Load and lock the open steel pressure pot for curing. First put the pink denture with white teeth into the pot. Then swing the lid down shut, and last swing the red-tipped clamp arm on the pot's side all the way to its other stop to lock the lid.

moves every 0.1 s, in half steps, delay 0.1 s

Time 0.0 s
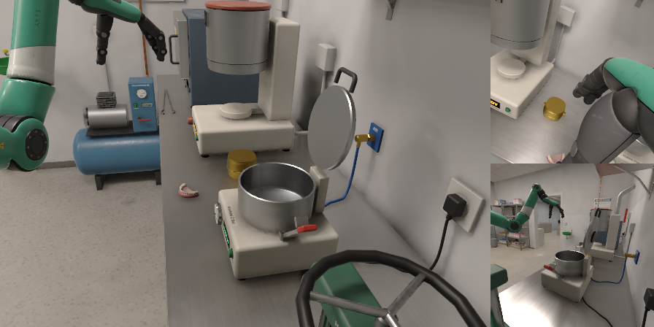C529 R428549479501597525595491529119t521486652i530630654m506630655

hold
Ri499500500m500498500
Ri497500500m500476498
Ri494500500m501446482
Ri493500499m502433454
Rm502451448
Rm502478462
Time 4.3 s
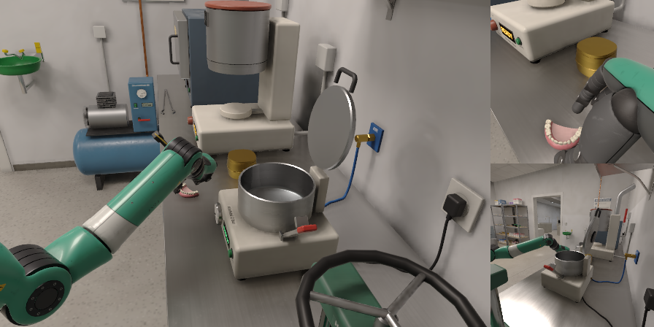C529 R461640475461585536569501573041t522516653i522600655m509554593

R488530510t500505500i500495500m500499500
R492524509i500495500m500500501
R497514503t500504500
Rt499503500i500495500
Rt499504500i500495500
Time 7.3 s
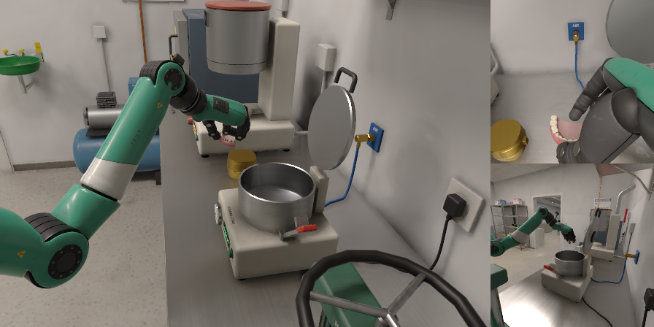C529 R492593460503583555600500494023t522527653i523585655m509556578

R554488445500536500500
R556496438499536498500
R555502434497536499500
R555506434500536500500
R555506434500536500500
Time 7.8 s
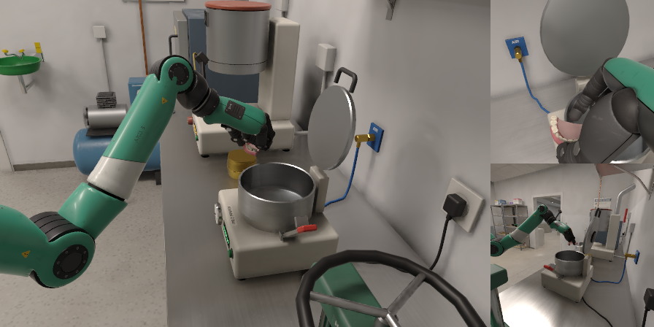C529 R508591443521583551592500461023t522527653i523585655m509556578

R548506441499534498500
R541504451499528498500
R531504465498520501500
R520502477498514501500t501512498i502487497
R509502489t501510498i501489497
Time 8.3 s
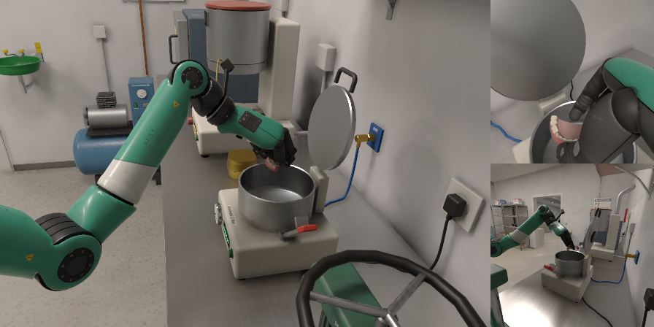C529 R520593429534583544579501438023t522527653i523585655m509556578

Rt501506499i501493499
hold
Rm500500501
R500502500
R503516501
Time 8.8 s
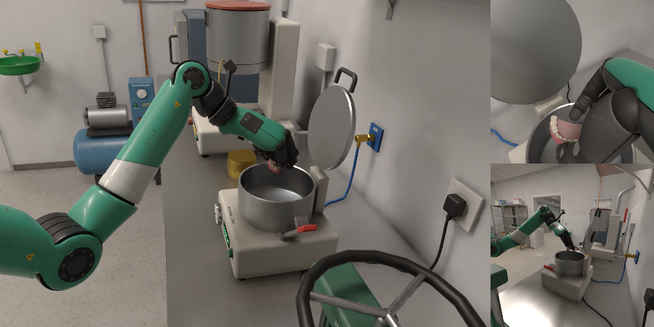C529 R520593429535583544578500438024t522526653i523585655m509556579

R507534502
R510554505
R513566508
R513572508t501508499i501492498
R513570506t501509499i501491498
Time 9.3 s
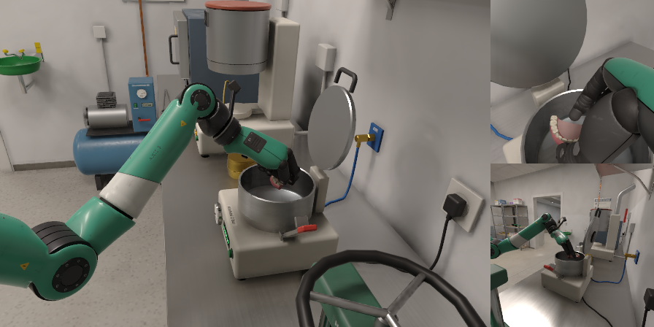C529 R523609430534583543578500438024t523526653i523585655m509556579

R508554506t501511498i501489497
R503540503t501512498i502488497
R500528500t501514498i502487497m500500499
R500522500t501509499i501492499
R500514500t500503500i500497500m500500499
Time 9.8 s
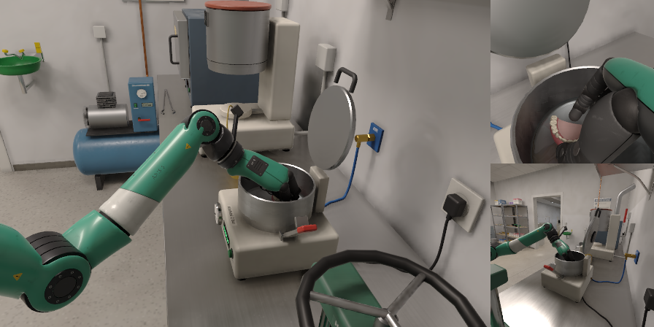C529 R524619431534583544578500438024t523526653i523584655m509556579

R500508500t500499500i500501500m500500501
Rt500498500m500500501
Rt500498500i500502500
Rt500498500i500502500
Rt500495500i499507500m500499502
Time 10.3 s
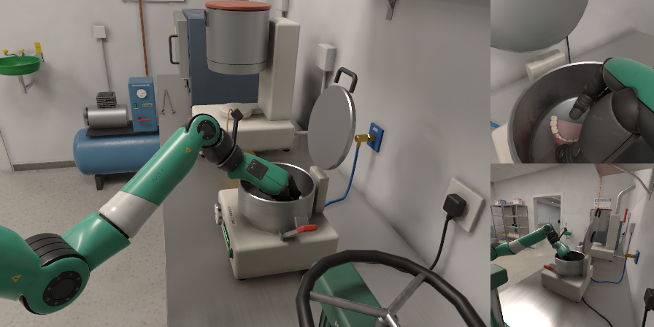C529 R525621431535583544578500438027t522524654i522587655m509556579

Ri499507500m500499507
Rt499498500m500498509
Rt499501500m500499509
R500496500m500500506
R500482500m500500504
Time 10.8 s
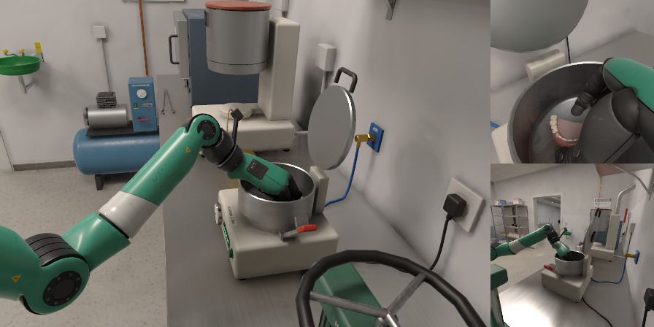C529 R525621431534583544578500438033t522521654i522594655m509554589

R500464500
R496442499
R492426496499500498500
R483412493497498497500m500501501
R478406490494494496500t500504500i500496500
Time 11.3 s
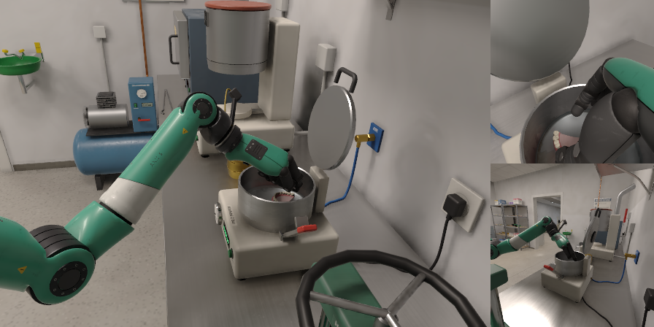C529 R523606430535583544578499438032t521521654i521594655m509554592

R484404490490490488500t500506500i501494500
R496406493484486484500i501493500
R505414496481484481500t500505500i501494500
R514420498479482479500t500505500
R516424499479480479500t500504499i500495499m500500499
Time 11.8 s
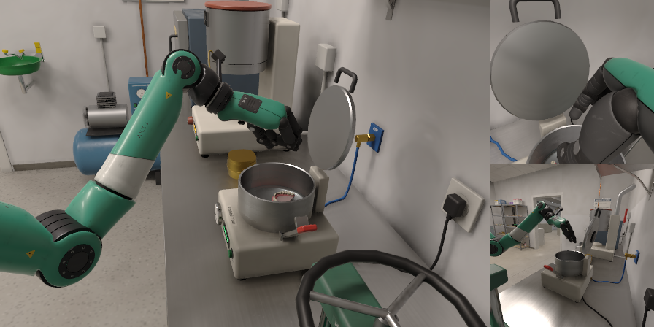C529 R522581428542583537584481449023t522528654i523586655m509555593

R517424501477480480500i500499500m499500500
R516426499475480481500t500501500
R517424501476480483500
R516424499476482485500
R516424499476482485500m501500500
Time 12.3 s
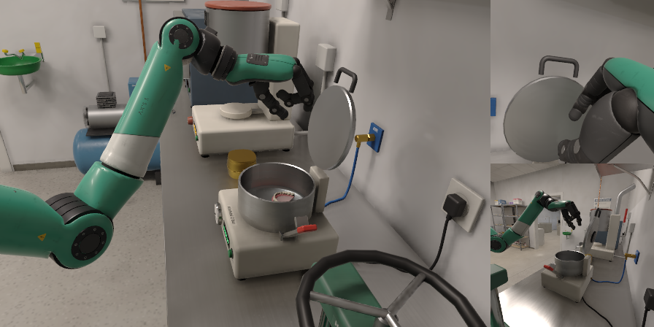C529 R527560428550583527586457474019t522531653i523585655m508555593

R519424500474480485500
R521426502473480488500t500501500i500499500
R530432507474480490500
R544438511476480491500
R558454517481482493500
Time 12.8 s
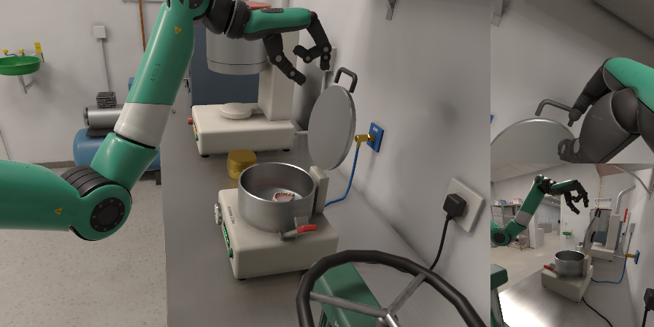C529 R534540428555582515583444503018t522532653i523584655m509555593

R564472522486484496500t500503500i500498500
R559496519493488498500t500504499i500495499m500500499
R547514514497492499500t500502500i500498500m499500500
R537528511499494498500
R530536509t499501500i500498500m500500501
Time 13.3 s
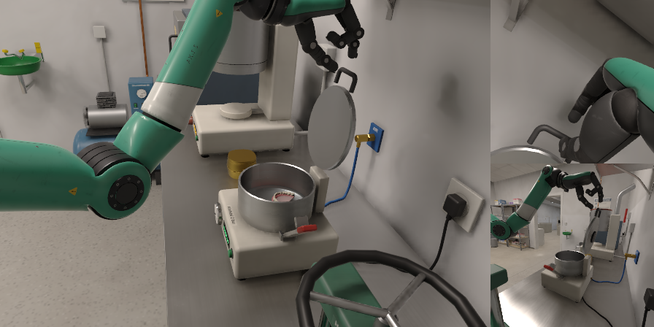C529 R549536432555582512580443518013t522535653i523581655m508555592

R525534505t500504500i501495500
R518526503t500505500i501495500
R509514501t500505500i501495500
Rt499504500i500495500
Rt499504500i500495500
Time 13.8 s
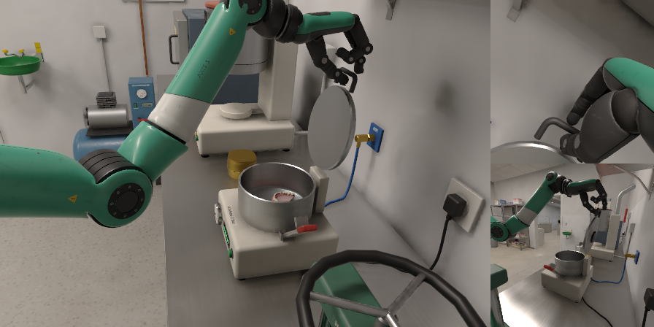C529 R554543434556582513580443518005t522539653i524576655m509555593

Rt500505500i500495500
Rt500499500i501495500
Ri501495500
Ri501495500
Rt500505499i500498499m500500499
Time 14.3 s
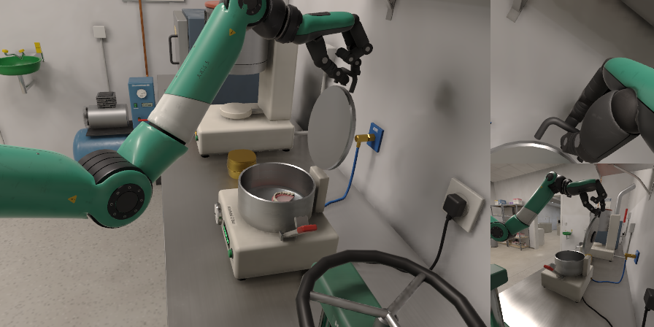C529 R554543434556582513580443518001t521540654i525568655m509555593

R496500501t501511498i501494498m500500497
R482500497t501516496i501490496m500499496
R466498492499500498500t502516496i502488495m500500496
R443498487501500496500i502486495m500500496
R427500483501500496500m500500496
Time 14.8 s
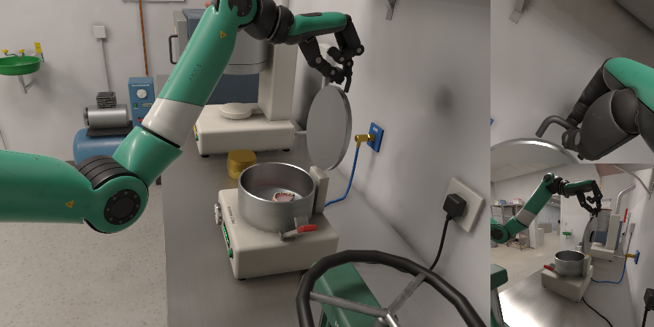C529 R549543432557581513579442518000t521545653i525566654m509554589

R421506481501500496500m500500496
R419514482501500496500m500500496
R419520482501500496500
R421526481501502496500t501513496m500500496
R423532483499502496500
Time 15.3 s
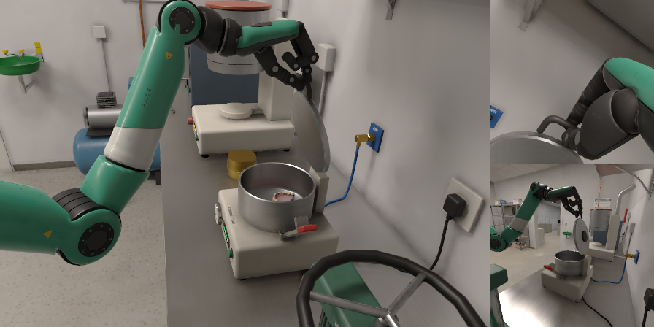C529 R527547428561578515576437517000t521545653i525565654m509555583

R425538482499500496500
R429544483501500496500m500501498
R432550484501500496500
R436556485499500496500
R443558487501502496500
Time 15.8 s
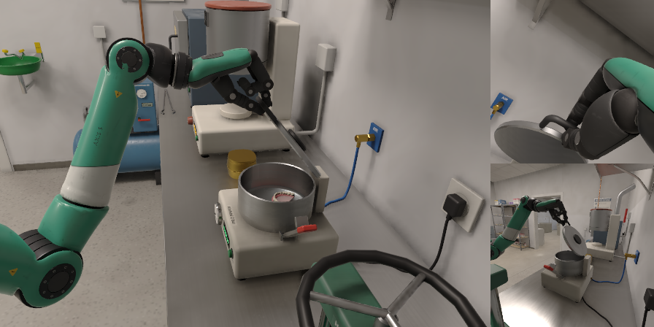C529 R508560423565574516572433517000t522545653i525564654m509555579

R448564487501502496500
R450568489501500496500
R456570489501500496500
R463570491501500496500
R470564493
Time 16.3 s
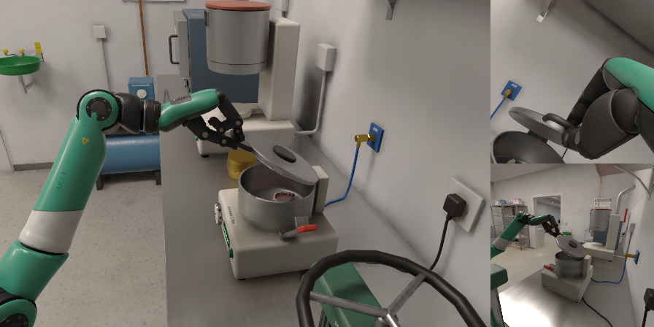C529 R495579420569571516569429516000t522546653i525564654m509556579

R479554494499500498500
R484542497
R489538497499500498500
R491536499501500497500
R491536499
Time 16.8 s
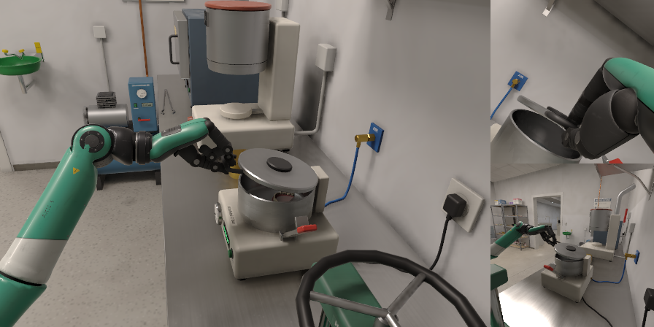C529 R492593419571569516567427515000t522546653i525564654m509556579

R491538499499500498500
R493536498
R494532500
R496526499500500500500t500509497i502491497
R496518499t500503499i501497499
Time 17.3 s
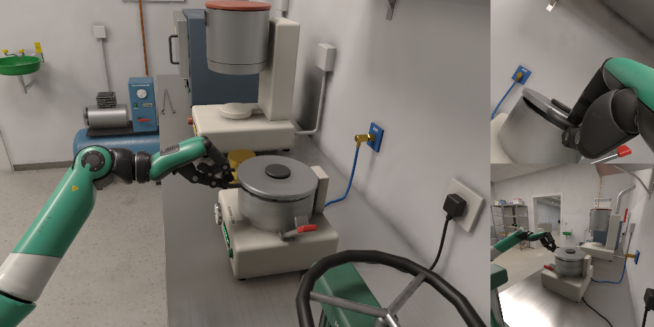C529 R491602419572567516566426515000t522546653i525565654m509556579

R496510499500500500500t500499500i500501500
Rt500499500
R498502501t500498500i499500499
Rt500498500i499501499
R500500500t500494500i499506499m500500502
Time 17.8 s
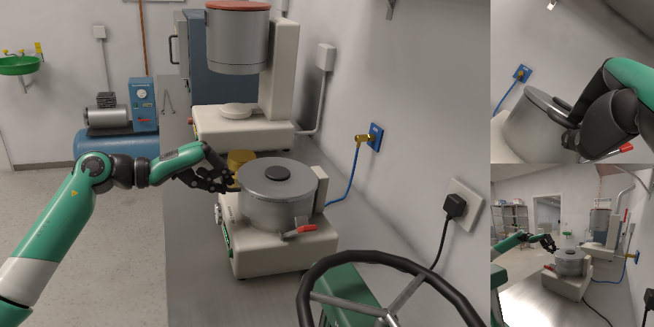C529 R490604419572567517565426515000t521544653i525568655m509556579

Rt500490500i498514499m500501505
Rt500492500i498515500m500499505
Ri499508501m500499509
R497498499
R489488497m500501504
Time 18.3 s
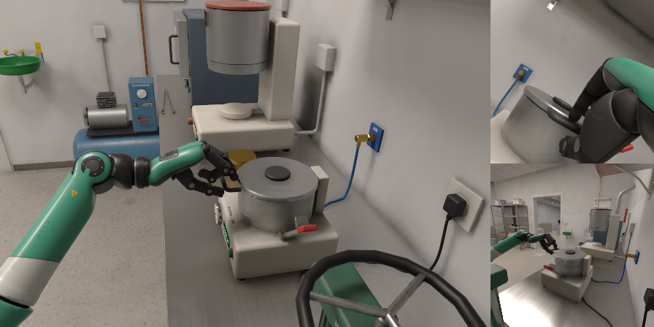C529 R490604419572567517565426515013t521535653i523583655m509554587

R479478492t500504500i500498500m500500504
R471466480t500505500i500495500
R471462463
R496472442499500503500t500504500i501495500
R528488424498500507500t500504500i501495500
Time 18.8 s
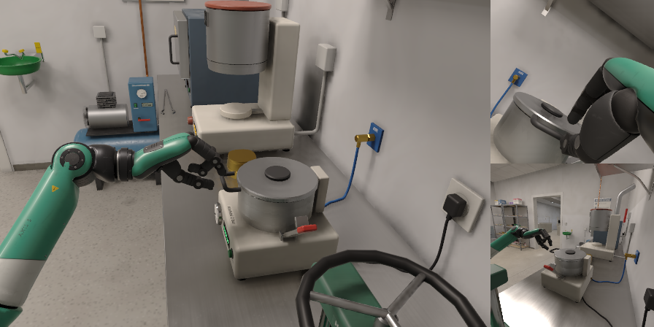C529 R484596413572567517566426515006t522539653i523578655m509554592

R547498416498500507500t500504500i501495500
R550504413499500504500t500504500i501495500
R550504415499500504500t499504500i500495500
R552504414497502505500t499504500i500495500
R553506416497502505500t500504500i500495500
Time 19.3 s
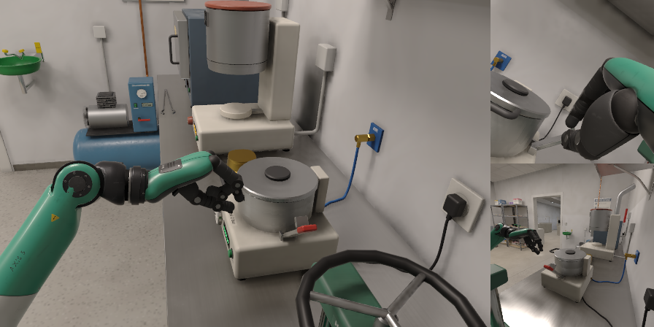C529 R498597387567572516570431517000t521546653i524570655m509554593

R556508419499500504500t500504500i500495500
R563510429499500504500t500504500i500496500
R572514441497502505500t500502499i500496499
R574518462t501507498i502491498m500500498
R571520479499502503500t501504499i501495499m500499496
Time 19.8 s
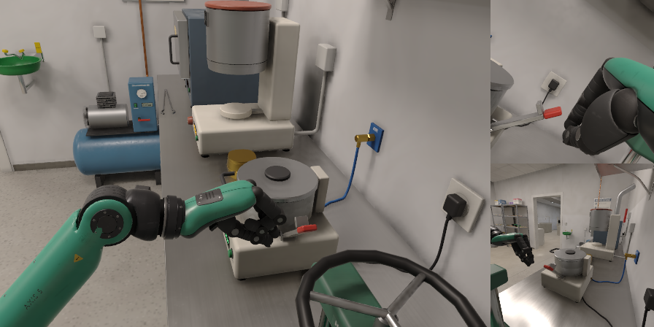C529 R514600370564575515573434517000t521549653i525566655m509554593

R566522496
R561522506501500502500t500504499i500497499m500500496
R545516509t500505499i500496499
R530510507t500504499m500501498
R514506506i501496499
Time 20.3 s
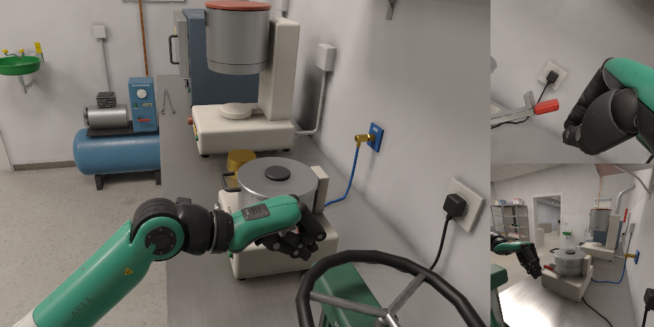C529 R530605369562577515575436517000t521549653i525566655m509554587

Rt500502499i500499500m500500501
Rm500500502
Ri500499500m500500503
Rt501504499i501498499
Rm500500501
Rt501505499i501496499m500500499
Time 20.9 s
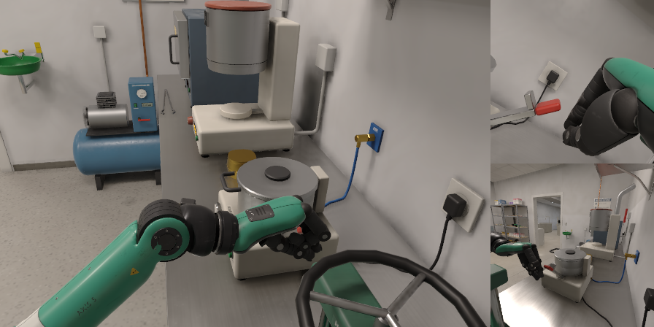C529 R531606369563576515575436517000t521549653i525566655m509554589

R498498507m500500497
R495496523i500496499
R491490537t500503499m500500498
R490480541t500501499i500499499m500500501
R489472544m500500502
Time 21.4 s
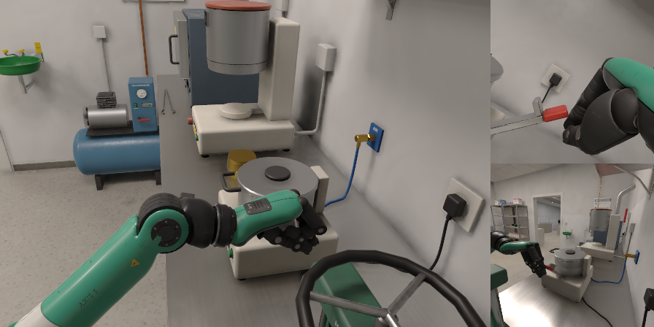C529 R530605374563576515574435517000t521549653i525565655m509555587

R488474548498500501500t501502499m500500503
R489476545t500503499i500501500
R491480538m500500502
R493486532
R494488527
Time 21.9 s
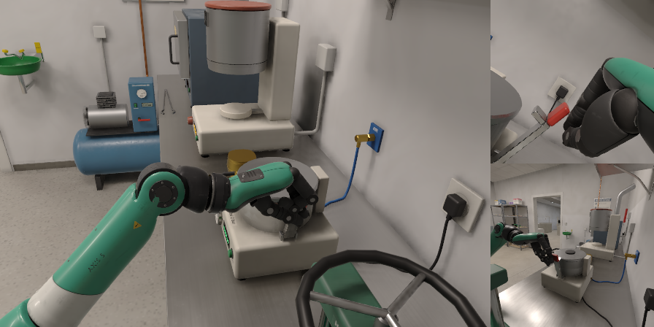C529 R527598385563577514575436517000t521547653i526563655m509554590

R492490528
R492492528
R494494527t500503499
R493496525i500502501
R495496518
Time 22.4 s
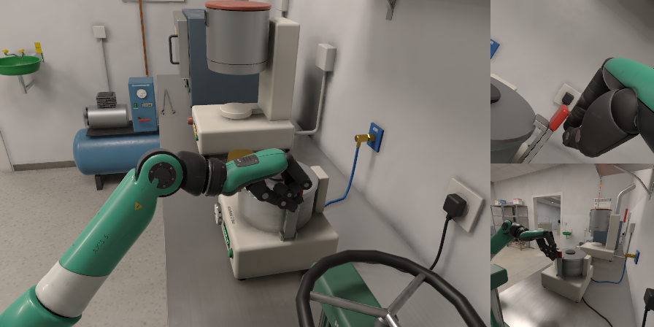C529 R525596393563577515575436517000t521547653i526563655m509554590

hold
Rt501504498i501499499m500500499
Rm500500497
hold
Ri500501500m500500497
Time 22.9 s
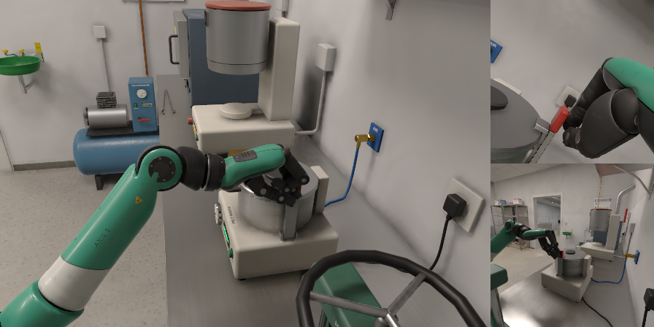C529 R525595395563577515575436517000t521547653i526563655m509555589

R500498494t500505499
R502492480
R499480465t500500501i500506501
R493466452500496500500t499477504i497530505m500500502
R482450449500492500500t499452502i496557501m500500505
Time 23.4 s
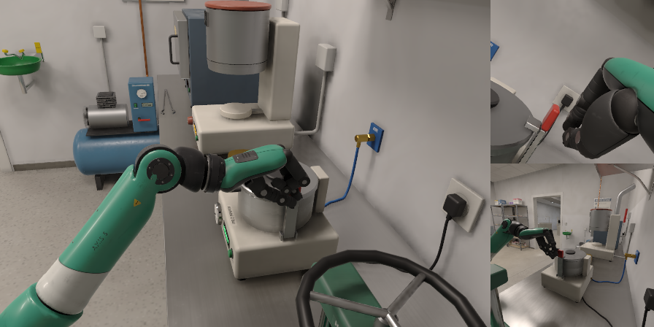C529 R525593391563576515574436517000t521547653i527563655m509555586

R465434455500490500500t500443497i496559498m500500506
R452426463500488500500t501458494
R451422465501488502500i499522494
R454426468499488503500t501493498
R458434474498490501500i500505498
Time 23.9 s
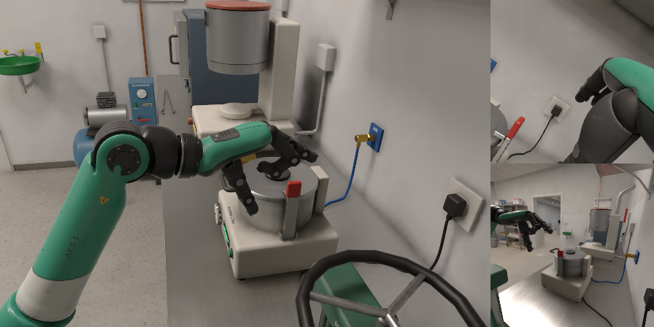C529 R515575380561576521572435524083t521487652i522625654m509554592

R468448479500492500500
R478466484501494502500t500501500
R487480492499496503500
Ri499504499
hold
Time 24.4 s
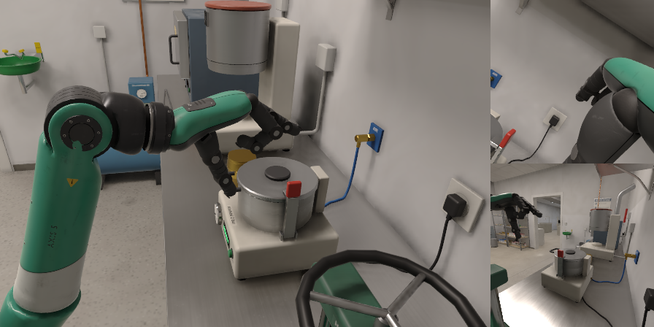C529 R507563375559576525570436530084t521486651i522626654m509554593

R500500500
hold
hold
hold
hold
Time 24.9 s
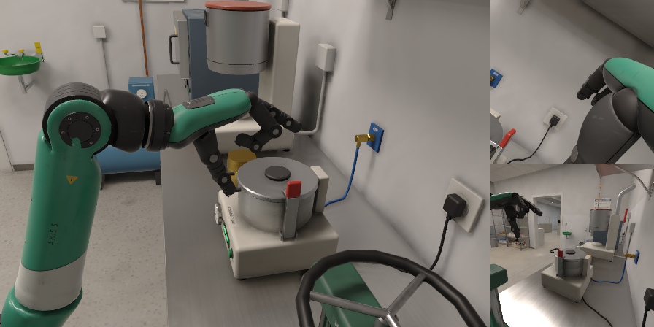C529 R507563375559577525571436530086t521486651i521630653m509554593

hold
hold
hold
hold
hold
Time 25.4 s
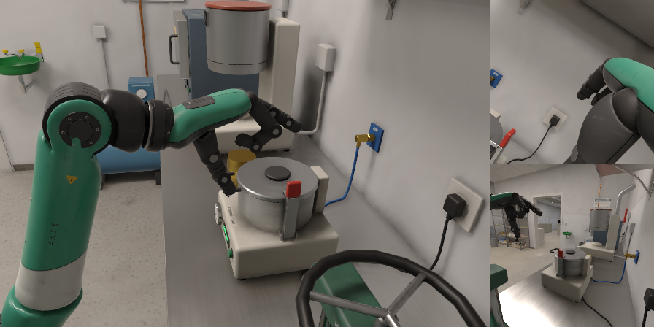C529 R507563375559577525571436530086t521486651i521630653m509554593

done
